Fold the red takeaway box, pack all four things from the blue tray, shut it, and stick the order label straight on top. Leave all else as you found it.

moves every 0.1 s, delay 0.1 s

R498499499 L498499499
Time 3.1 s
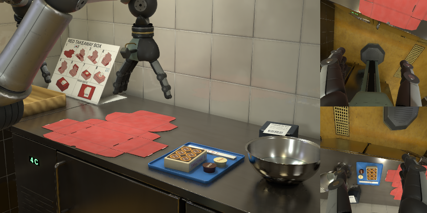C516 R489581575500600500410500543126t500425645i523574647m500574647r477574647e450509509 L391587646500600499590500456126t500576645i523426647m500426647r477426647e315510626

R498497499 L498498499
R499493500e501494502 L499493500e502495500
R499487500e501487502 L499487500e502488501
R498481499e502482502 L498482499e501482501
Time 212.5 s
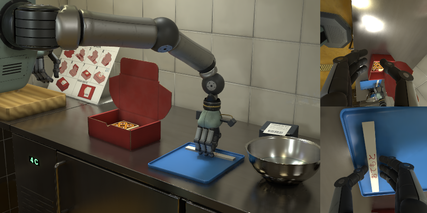C516 R542652645498600497442496419025t500478644i523522646m500521647r477522647e500545595 L395600706529596504556480580029t500524645i523478647m500477646r477477646e302515708

R498502497t500508498i500495499m500495499r500495499 L500499498
Rt500507498i500496499r500496499
Rt500506498i500496499m500496499r500496499
Rt500506499
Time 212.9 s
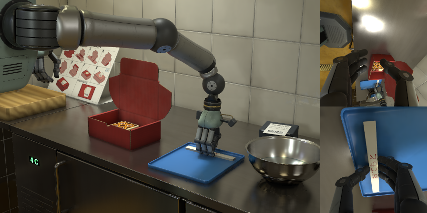C516 R542653645497600496442495419017t500483643i523518646m500518646r477518646e499546596 L395600706529596504556480580029t500524645i523478647m500477646r477477646e302514708

Rm500496499
R499501497
Rt500505499i500497500
Rt500501500i500499500m500499500r500499500
hold
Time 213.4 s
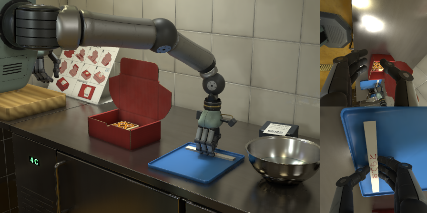C516 R542652645497600496442495419017t500483643i523518646m500518646r477518646e499546596 L395600706529596504556480580029t500524645i523478647m500477646r477477646e302514708

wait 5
R499499497
R499496497
R499494498t500502500m500497500r500498500
R498493498
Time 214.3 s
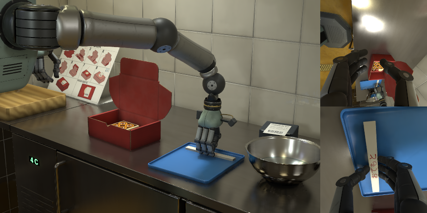C516 R542652645497600496442495419018t500482644i523518646m500518646r477518646e500545596 L395600706529596504556480580029t500524645i523478647m500477646r477477646e302515708

R498493498t500502500i500498500r500498500
R499493498t500503499i500498499m500498499r500497499
R499495499t500498502i500501501m500500501r500500501
Rt500501502i500498501m500496501r500497501
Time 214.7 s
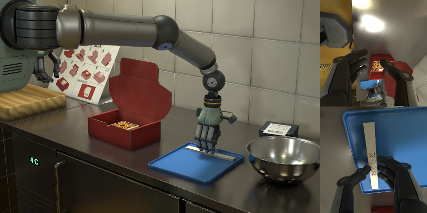C516 R542649644497600496442495419013t500484643i523516646m500515646r477516646e500543595 L395600706529596504556480580029t500524645i523478647m500477646r477477646e302514708

Rt500502502i500497501r500497501
Rt500504500i500496500m500495500r500495500
Rt500506500i500495500m500494500r500494500
Rt500506500i500495500m500494500r500494500
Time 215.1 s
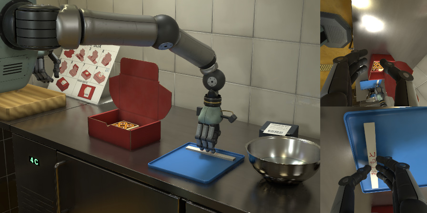C516 R542649645497600496442495419008t500486645i523514647m500512647r477513647e500543595 L395600706529596504556480580029t500524645i523478647m500477646r477477646e302514708

Rt500505500i500495500m500494500r500494500
Rt500505500i500495500r500495500
R499495497501500499500t500504500i500495500
R498488495502500499500t500502499i500499500m500497499r500498499
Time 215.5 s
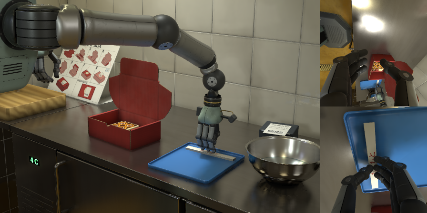C516 R542649645497600496442495419000t500491645i523509647m500506647r477506647e500543595 L395600706529596504556480580029t500524645i523478647m500477646r477477646e302514708

R498487495502501499500t500505498i500499499m500496498r500497499
Ri500499499
hold
hold
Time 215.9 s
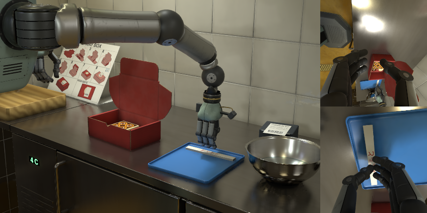C516 R542645644498600498441498419000t500492645i523506646m500507647r477503646e503539590 L395600706529596504556480580029t500524645i523478647m500477646r477477646e302515708

R499499500
R499499499
L499499499
hold
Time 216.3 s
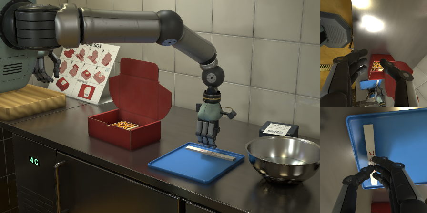C516 R542645644498600498441497419000t500493645i523506646m500507647r477502646e503539590 L395600706529596504557480580029t500524645i523478647m500477646r477477646e302514708

hold
hold
Rt500503498
L499500499
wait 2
Rm500496499 L499499500
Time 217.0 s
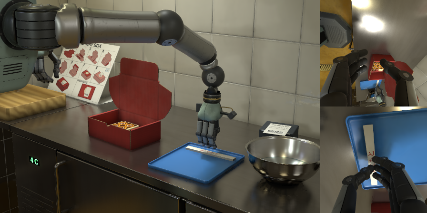C516 R542645644498600498441497419000t500493645i523506646m500507647r477502646e503539590 L395600706529596504556480580029t500524645i523478647m500477646r477477646e302515708

hold
hold
Rt500499501i500505502m500500499r500505502
Rt500482506i500521506m500517505r500526507
Rt500458508i500558504m500537506r500562504
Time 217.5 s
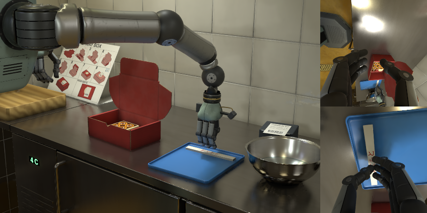C516 R542645644498600498441497419000t500493645i523506646m500507648r477503646e503539590 L395600707529596504556480580029t500524645i523478647m500477646r477477646e302515708

Rt500445504i500578491m500552503r500580491
Rt500447496i500568484m500548497r500568483
Rt500466494i500542483m500534494r500547478
Rt500478493m500520494
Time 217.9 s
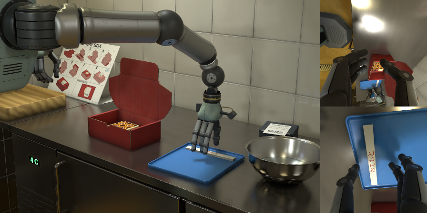C516 R542645644498600498441497419089t500446652i523577646m500554653r477577646e503539590 L395600707529596504556480580029t500524645i523478647m500477646r477477646e302515708

Rt500487495i500512491r500512491
Rr500506495
Rt500499498i500506494m500501499
Rt500503501i500504496m500495502r500500499
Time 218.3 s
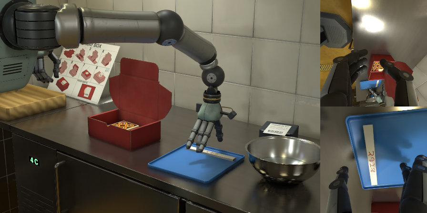C516 R542645644498600498441497419126t500426646i523598634m500573647r477601631e503539590 L395600707529596504556480580029t500524645i523478647m500477646r477477646e302515708

Rt500501500i500505496m500500499r500500499
Rt500501500m500499500
Rt500504501i500502498m500495501r500498502
Rt500500499i500503497m500500499r500501499
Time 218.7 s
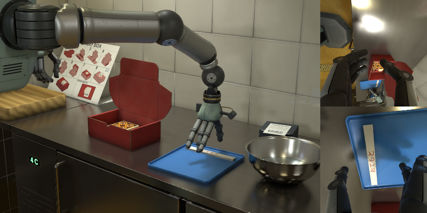C516 R542645644498600498441497419126t500427646i523600632m500571647r477601630e503539590 L395600707529596504556480580029t500524645i523478647m500477646r477477646e302515708

Rt500502500i500502498m500496501r500501500
Rt500499499i500504496m500503499
Rt500501499m500501499
Rt500502501i500503497m500496501r500498502
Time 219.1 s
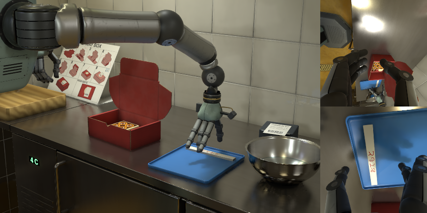C516 R542645644498600498441497419122t500429646i523599633m500569648r477603629e503539590 L395600707529596504556480580029t500524645i523478647m500477646r477477646e302515708

Rt500500499i500504496m500501499r500499500
Rt500501500i500504496m500501500
Rt500504501i500503497m500496501r500499500
Rt500500499i500504496m500500499r500503497
Rt500503499m500497499
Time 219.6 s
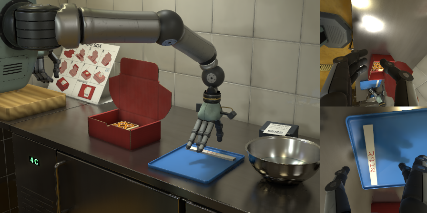C516 R542645644498600498441497419120t500431645i523598633m500569647r477598633e503539590 L395600707529596504556480580029t500524645i523478647m500477646r477477646e302515708

Rt500501499m500501499
Rt500503501i500504497m500496501r500503497
Rt500499500i500505496m500499500r500504496
R498500499t500503500m500496500
Rm500500499
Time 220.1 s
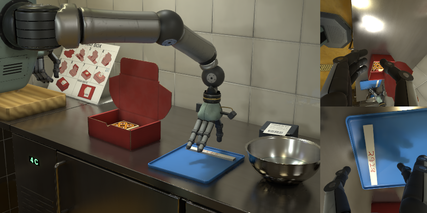C516 R542645644498600498441497419114t500433645i523600632m500565647r477598633e503539590 L395600707529596504556480580029t500524645i523478647m500477646r477477646e302515708

Rt500504501i500500499m500496501r500504497
Rt500499500i500501499m500500499r500505496
Rt500499500m500499500
Rt500503501i500501499m500494501r500501499
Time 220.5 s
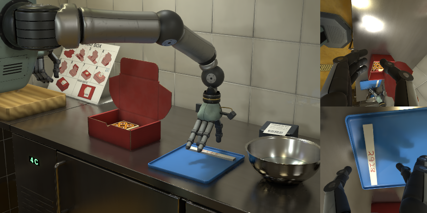C516 R542646644498600498441497419109t500436646i523600632m500562647r477600631e503539590 L395600707529596504556480580029t500524645i523478647m500477646r477477646e302515708

Rt500501500i500503497m500500499r500501499
Rt500502500i500502498m500497500
Rt500505500i500500499m500494500r500499501
Rt500502499i500503497m500499500r500502498
Rt500500499m500498500
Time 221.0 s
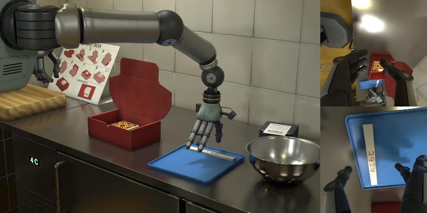C516 R542646644498600498441497419104t500437646i523599633m500559647r477600631e503539590 L395600707529596504556480580029t500524645i523478647m500477646r477477646e302515708

Rt500504500i500503497m500494500r500500499
Rt500501500i500505496m500499500r500502498
R499500498t500501500
Rt500505500i500504497m500495500r500503498
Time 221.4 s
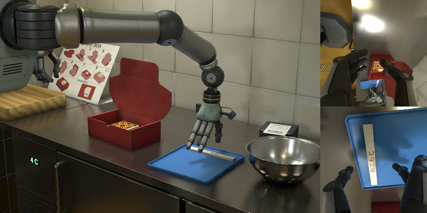C516 R542646644498600498441497419096t500440645i523598633m500554647r477598633e503539590 L395600707529596504556480580029t500524645i523478647m500477646r477477646e302515708

Rt500501500i500503497m500501500r500504496
Rt500502500m500499500r500503497
Rt500505500i500499500m500494500r500499500
Rt500503499i500501499m500499499r500501499
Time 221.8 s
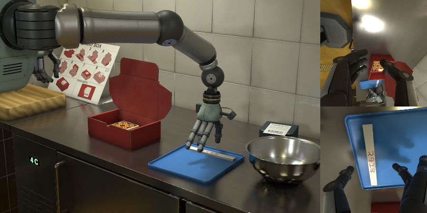C516 R542646644498600498441497419094t500442645i523601630m500554647r477601630e503540590 L395600707529596504556480580029t500524645i523478647m500477646r477477646e302515708

R500500499t500502500m500498500
Rt500505500i500497502m500495500r500498502
Rt500501500i500501499m500499500r500501499
Ri500501499m500499500
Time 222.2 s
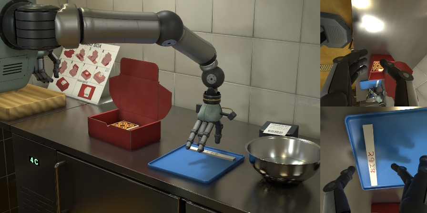C516 R542646644498600498441497419085t500446645i523600631m500549647r477601631e503540590 L395600707529596504556480580029t500524645i523478647m500477646r477477646e302515708

Rt500505500i500500501m500494500r500499501
Rt500501500i500501499m500499500r500501499
R499500499t500504500m500499500r500501499
Rt500503500i500500499m500496500r500501500
Rt500501500i500501499m500499500r500501499
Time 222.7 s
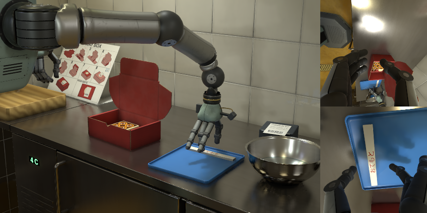C516 R542646644498600498441497419080t500448645i523601630m500546647r477601630e503540590 L395600707529596504556480580029t500524645i523478647m500477646r477477646e302515708

R499500498t500503500m500496498
R499501498t500504500m500497496
Rt500506497m500495494
R499500499t500509493m500496494
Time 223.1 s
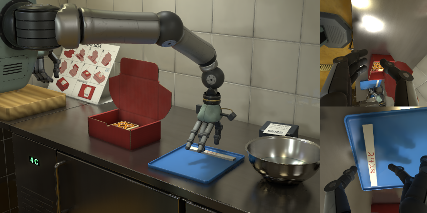C516 R542647644498600498441497419073t500451645i523602629m500542645r477602629e503540590 L395600707529596504556480580029t500524645i523478647m500477646r477477646e302515708

R499501499t500501500i500499501m500497500r500499501
R499501499t500504502i500497503m500492497r500497503
R499501499t500503496i500501500m500498496r500501500
Rt500507490m500498493
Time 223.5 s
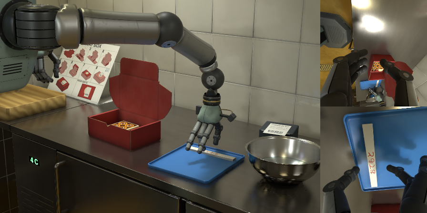C516 R542648644498600498441497419063t500456643i523602630m500537642r477602630e503541591 L395600707529596504556480580029t500524645i523478647m500477646r477477646e302515708

R499501498t500508486m500500494
R499501498t500508489m500498493
R499502498t500507493m500496495
R499503499t500505497m500496497
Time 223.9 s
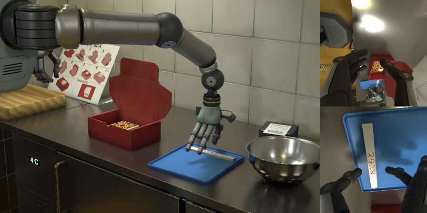C516 R542648644498600498441497419050t500466632i523603629m500533633r477603629e503541591 L395600707529596504556480580029t500524645i523478647m500477646r477477646e302515708

R499505499t500504499m500496499
R499508499t500504501m500495500
R499510498t500504501m500495500
R499510498t500504501m500495500
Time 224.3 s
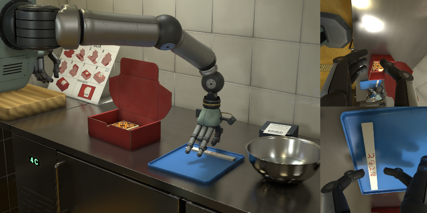C516 R542651644498600498441497419039t500472628i523603629m500529630r477603629e502543592 L395600707529596504556480580029t500524645i523478647m500477646r477477646e302515708

R499508499t500501501m500499500
R499506499t500502500i500497502m500498499r500498502
R498504498t500499500i500499500m500499500r500499500
R498504497
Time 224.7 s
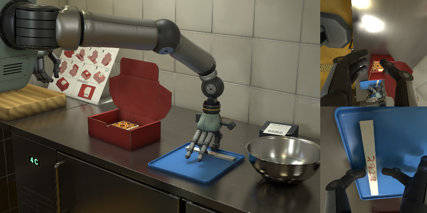C516 R542655644498600498441497419033t500475629i523602629m500525630r477603629e501546593 L395600707529596504556480580029t500524645i523478647m500477646r477477646e302515708

R498504497t500501499i500500501m500496499r500499501
Rt500503499i500498502m500495498r500498502
Ri500495504m500495498r500496503
Rt500503500i500494505m500496499r500494504
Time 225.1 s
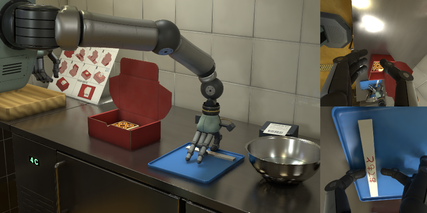C516 R542656644499600499441498419029t500475628i523601630m500522629r477599632e501546592 L394600707529596504556480580029t500524645i523478647m500477646r477477646e302515708

Rt500500502i500503498m500502502r500504496
Rr500507494
Rt500498502r500508494
Rt500501501m500499501
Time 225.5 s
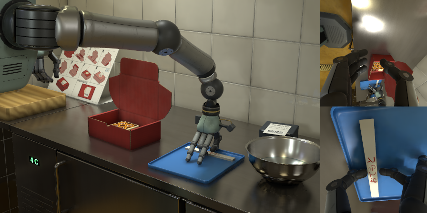C516 R541656643499600499441498419026t500477628i523601631m500521630r477599632e501547592 L394600707529596504556480580029t500524645i523478647m500477646r477477646e302515708

Rt500505500m500495500r500501499
Rt500506500
Rm500495500
Rt500501500m500499500
